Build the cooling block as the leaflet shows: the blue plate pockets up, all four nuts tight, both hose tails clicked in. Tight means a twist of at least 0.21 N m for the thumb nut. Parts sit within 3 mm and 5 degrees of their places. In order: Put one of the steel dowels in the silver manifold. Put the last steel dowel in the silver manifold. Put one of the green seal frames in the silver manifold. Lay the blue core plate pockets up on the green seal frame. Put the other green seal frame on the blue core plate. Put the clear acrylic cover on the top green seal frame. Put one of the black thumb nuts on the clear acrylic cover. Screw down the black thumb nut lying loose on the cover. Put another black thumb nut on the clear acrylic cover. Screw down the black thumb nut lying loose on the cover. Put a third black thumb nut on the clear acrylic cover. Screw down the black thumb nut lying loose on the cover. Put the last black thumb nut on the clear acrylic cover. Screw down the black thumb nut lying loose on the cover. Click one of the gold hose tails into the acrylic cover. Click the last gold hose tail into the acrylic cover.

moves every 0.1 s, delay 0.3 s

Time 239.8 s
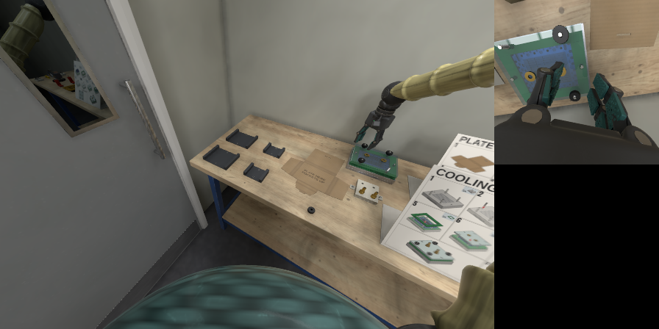C545 R639622410500600500444500583054e631505307

R459500462499471500500
R459500461499471501500
R459500461499472501500e508494479
R459500461499471500500e508495480
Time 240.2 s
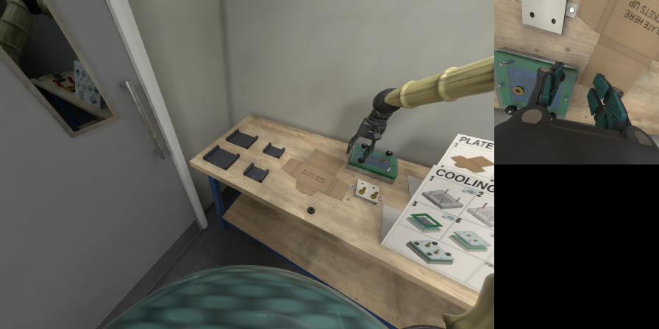C545 R621623393501600501414500551054e634498295

R460500462499471500500e507496483
R459500462499472500500e506497485
R458501462499471501500e504497487
R459501462499471501500e503497489
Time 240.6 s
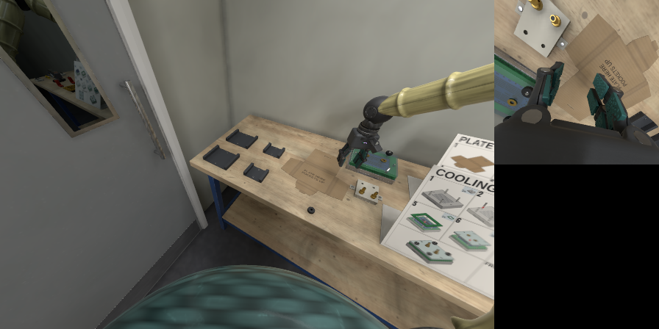C545 R604622377501600501401501511054e637494286

R460500462500472500500e503498491
R459500461500472500500e502498493
R460500462499472500500e501499497
R460501462499471500500
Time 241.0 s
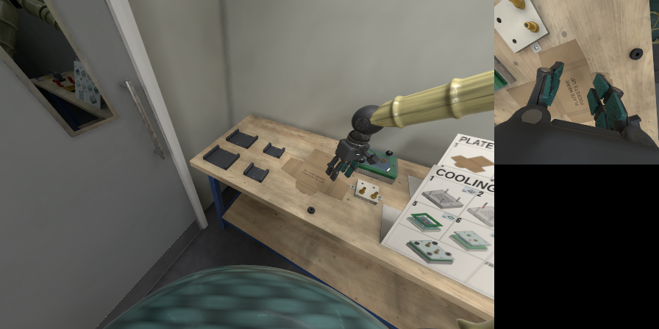C545 R587623360500600501405501468054e638491280

R461504464499472501500
R465507468499476501500
R477516479499484501500e494503516
R490524491499493501500e495507521
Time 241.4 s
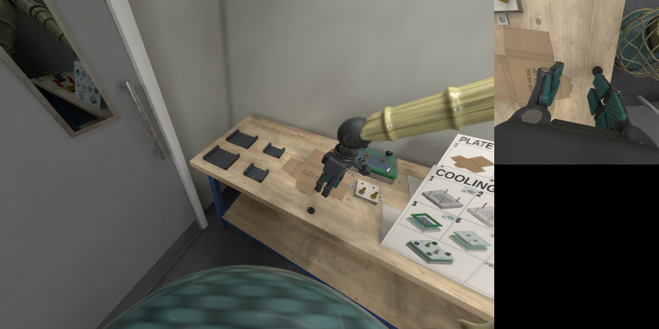C545 R570623344501600501427501431054e637490278

R497522498e497508518
R500514500500500500500e498506511
R500506500e499503505
hold
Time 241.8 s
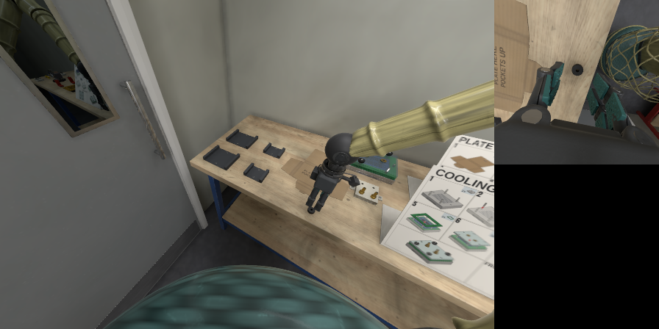C545 R562631336500600500442500418054e634490285

hold
hold
hold
hold
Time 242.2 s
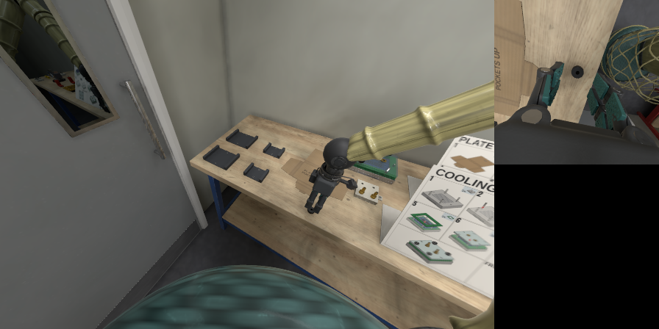C544 R562633336500600500442500418055e633491288

R499504499500500500488
R499509499
R499516499
R500521499
R500521499
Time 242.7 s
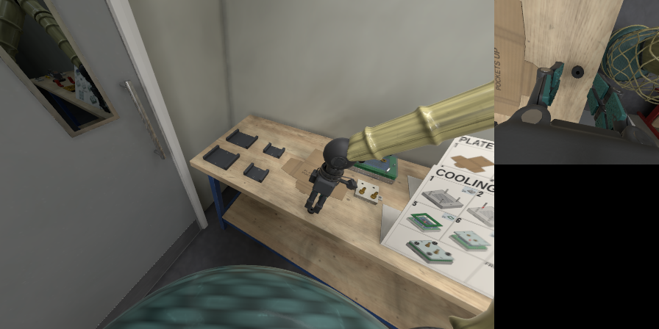C544 R562634336500600500442500418053e633492288

R500517500500500501500e498509514
R500512500e501508510
R500508499e499505507
Re498501503
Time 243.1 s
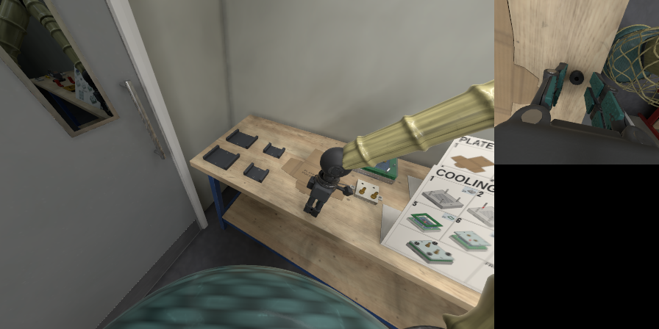C545 R562642335500600500442500418042e630493295

R499500500
hold
R500500500
hold
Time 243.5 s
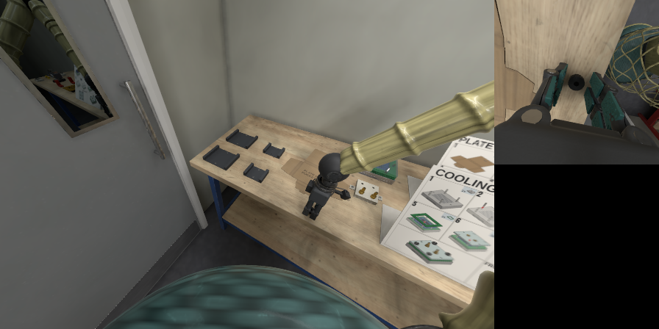C545 R562646335500600500442500418042e629496298

hold
R499500500500500500460
R500500500500500500460
R500500500500500500460
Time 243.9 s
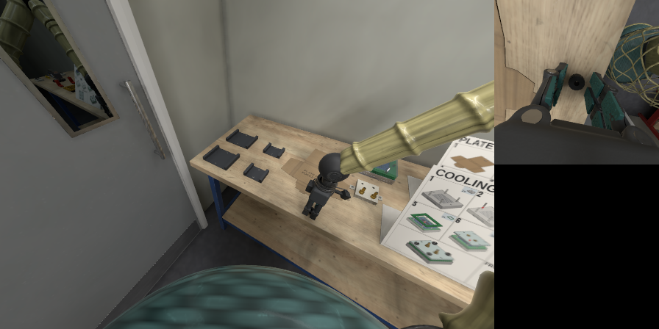C545 R562646335499600500442500418042e629496298

hold
hold
hold
hold
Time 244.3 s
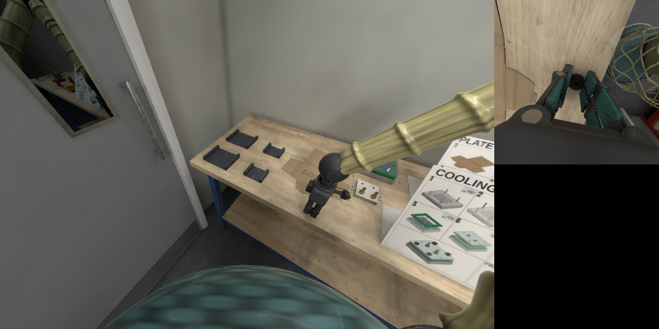C544 R562646335499600500442500418024e629496299

hold
R499493500
R500485500
R502471500500499499500e512492474
R506461502500497499500e519493464
R515457507500493500500e527498456
R525459512500489500500e532507455
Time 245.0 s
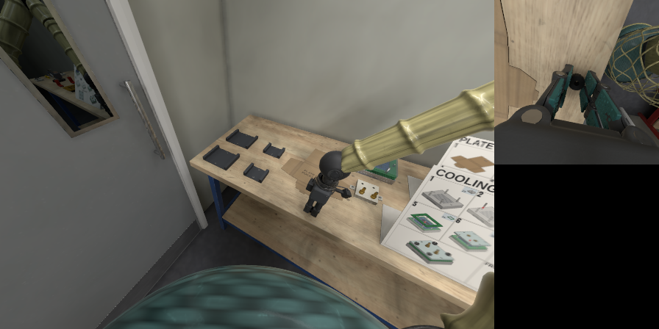C545 R562643335499600500442500418024e630494296

R536470517499485500500e536517461
R544482520499481499500e535524470
R548492522500479499500e533528476
R550497523500478499500e529529480
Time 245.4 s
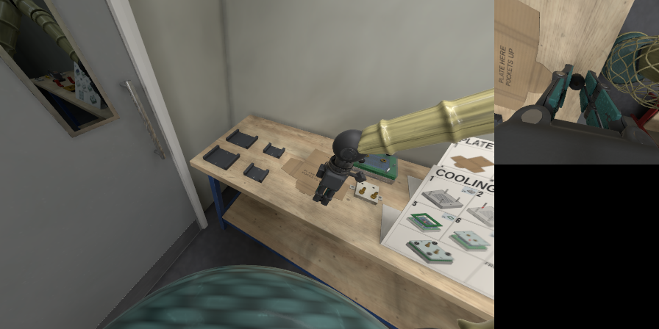C544 R568626338500600501451500413024e642494278

R550499523500478499500e525529484
R550499523500478499500e522527486
R550499524501477498500e520526488
R550500523501478498500e517524491
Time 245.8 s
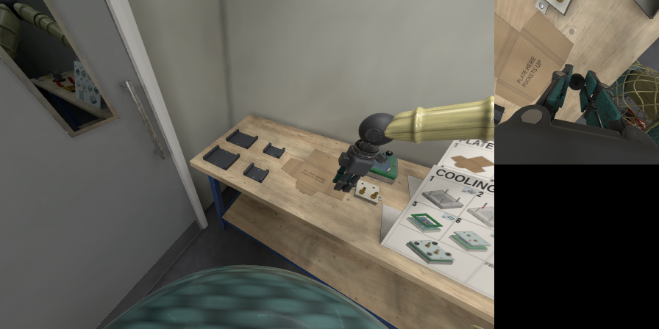C544 R588621348499600500479500402024e656506266

R550500522500478499500e514522493
R550499523500478499500e512521495
R550499523500478499500e510520497
R550499523501478499500e508517499
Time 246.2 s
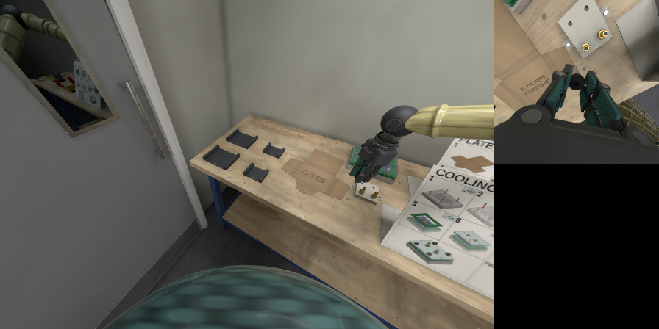C544 R609620358499600500511500401024e665518261

R550500523501478499500e506515502
R550499522501478498500e504512505
R548499522500479498500e503511507
R544500520500481499500
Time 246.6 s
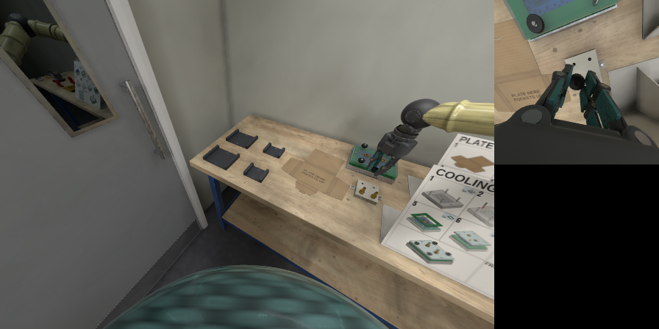C545 R631620367499600500543500410024e670527259

R533506515500485499500
R522510510501490499500
R510512505501495499500
R502510501
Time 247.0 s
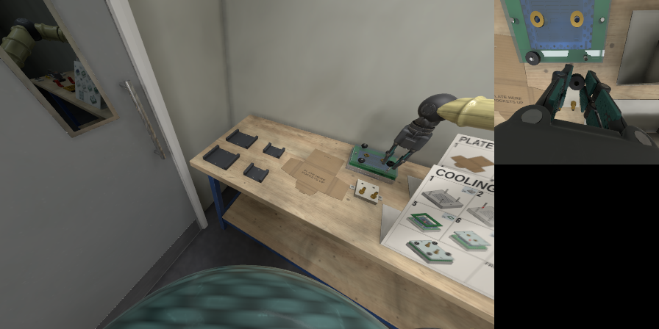C545 R651620377499600499568500427024e671532262

R499505500
R499501500
hold
hold
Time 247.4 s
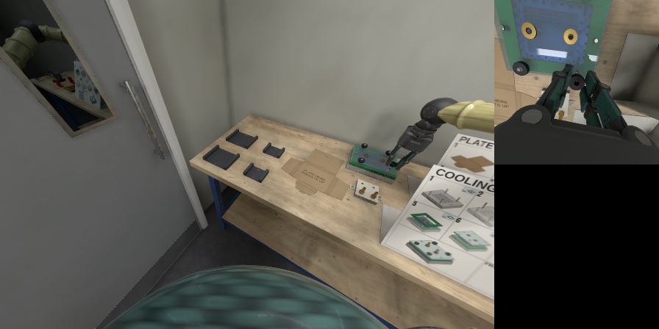C545 R657625379500600500575500433024e671534265

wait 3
R499500500
R500501500
R500503500
R499504500
R499504500
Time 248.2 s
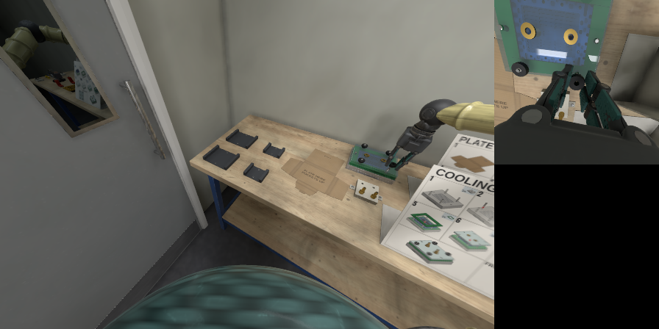C545 R657625380500600500575500433024e672534265

R499504500
R499504499
R500504500
R500504500
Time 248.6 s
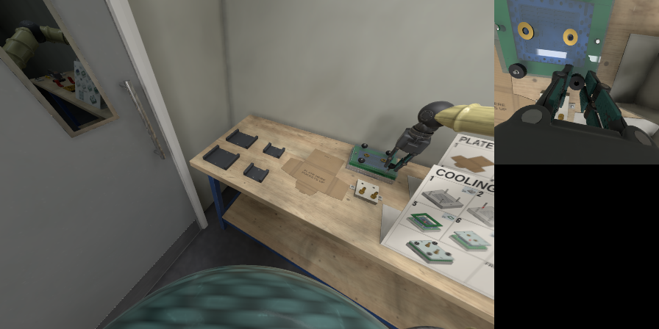C545 R657627380500600500575500433024e671534265

R499504500
R499504500e502505500
R499504500e502505500
R500504500
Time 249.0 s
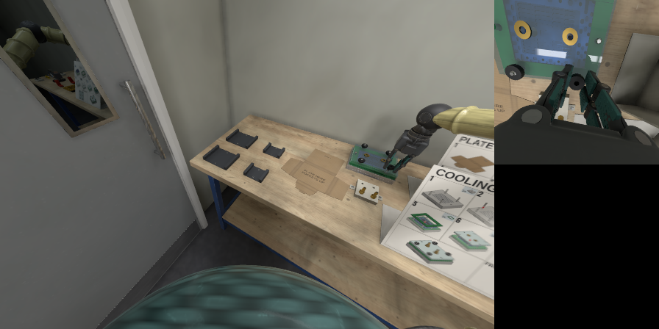C545 R657630380500600500575500433024e672535266

R500502500
R500502500
hold
hold
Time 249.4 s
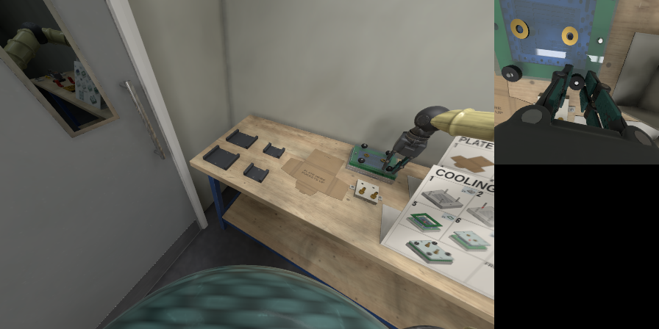C544 R657631380500600500575500433024e672536266

R500501500500514500504
R500499499500529500500
R500499499500542500500e496490501
R500499499500550500500
R500499499500554500500e493485504
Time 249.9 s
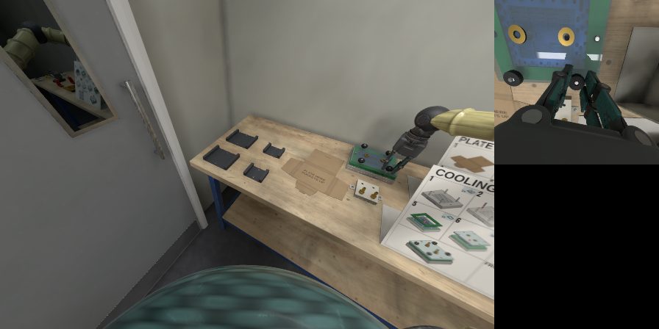C544 R657631380500600500564500423024e672535267

R499499499500554500500
R499499499500553500500e490483506
R500499499500554500500
R500499499500554500500e488481508
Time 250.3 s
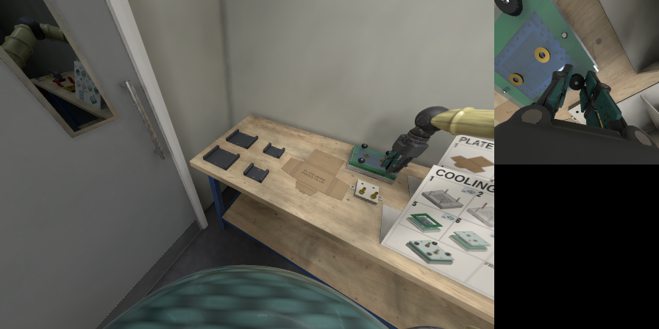C545 R657631379500600500496500400025e669530268

R500499499499554500500
R499499499499554500500e485478511
R499499499500556500500
R499499499500556500500e480476513
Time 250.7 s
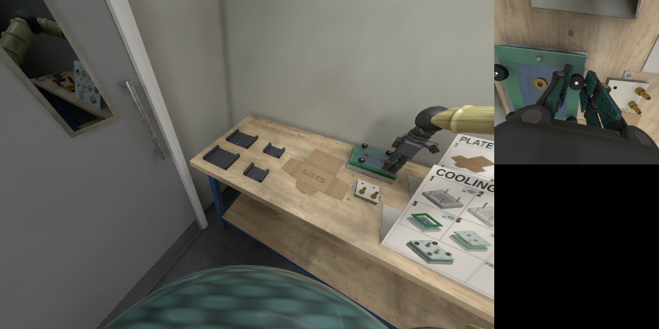C545 R657631379500600501425500433025e665522270

R500499499499556500500
R500499499499557501500e476476517
R499499499499557501500
R499498499500556500500e472476519
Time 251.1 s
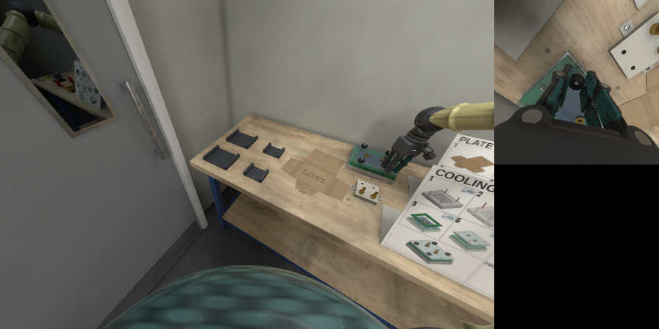C544 R657631380500600501400500510025e657512275

R499498499500556500500
R499498499500556500500e468479522
R499498500499556500500
R499498500499556500500e465482525
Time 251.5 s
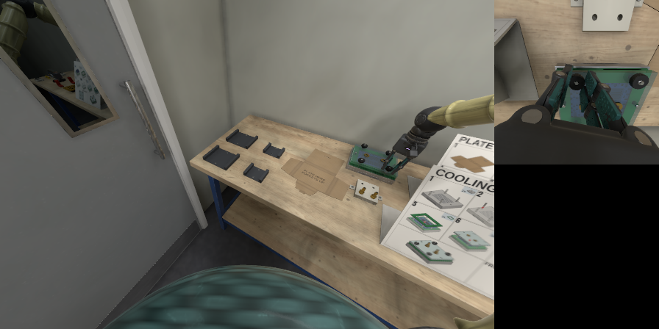C545 R657632379500600501442499581025e646502283

R500498500500556500500
R500498499500556500500e463486525
R500498500499556500500e462489526
R500498500499550499500
